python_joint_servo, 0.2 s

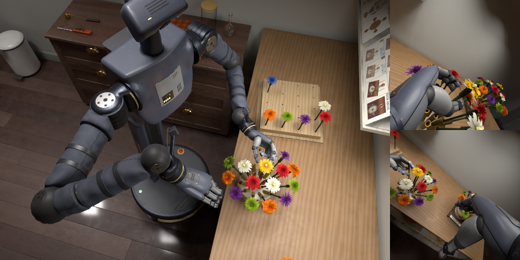R joints 91 70 -66 128 -93 77 -150, 442 -221 1240, 0 -1 -100, 87 49 0, 96, tips 15 -12 123, 21 106 124, 4 106 125, -13 107 122, -28 104 102. L joints 2 40 -41 117 132 28 -16, 507 96 1037, 54 -83 -13, -84 -54 -4, 27, tips 15 -26 124, 24 -68 125, 6 -69 125, -10 -40 65, -21 -39 59. Torso joints 819. Base. Camera 650 -461 2076, -36 40 -84, 75 66 -1
right.servo_j([1.592, 1.223, -1.160, 2.236, -1.618, 1.345, -2.617])
right.gripper.move(0.096)
right.move_thumb(0.015, -0.012, 0.123)
right.move_index(0.021, 0.106, 0.124)
right.move_middle(0.004, 0.106, 0.125)
right.move_ring(-0.013, 0.107, 0.122)
right.move_little(-0.028, 0.104, 0.102)
left.servo_j([0.043, 0.697, -0.711, 2.045, 2.297, 0.486, -0.275])
left.gripper.move(0.027)
left.move_thumb(0.015, -0.026, 0.124)
left.move_index(0.024, -0.068, 0.125)
left.move_middle(0.006, -0.069, 0.125)
left.move_ring(-0.010, -0.040, 0.065)
left.move_little(-0.021, -0.039, 0.059)
torso.move(0.819)
base.move(0.000, 0.000, 0.000)

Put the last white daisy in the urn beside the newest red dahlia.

left.servo_j([-0.048, 0.766, -0.640, 2.088, 2.251, 0.468, -0.206])
left.gripper.move(0.028)
left.move_ring(-0.010, -0.040, 0.066)
left.move_little(-0.021, -0.039, 0.060)
